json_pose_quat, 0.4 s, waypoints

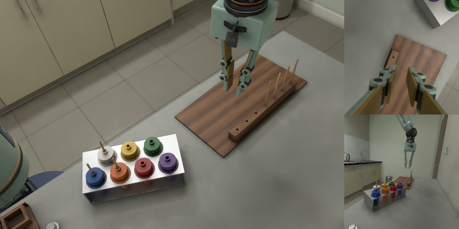R 658 -573 1028, -2 1 -100, -17 98 1, 24. Base. Camera 174 -884 1633, 39 48 -79, 70 -71 -9
{"arm": {"position": [0.658, -0.573, 1.028], "rotation": [0.009, 0.088, -0.996, -0.006], "gripper": 0.024}, "base": [0.000, 0.000, 0.000]}

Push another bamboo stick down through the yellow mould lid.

{"arm": {"position": [0.789, -0.613, 0.999], "rotation": [-0.001, 0.088, -0.996, 0.001]}}
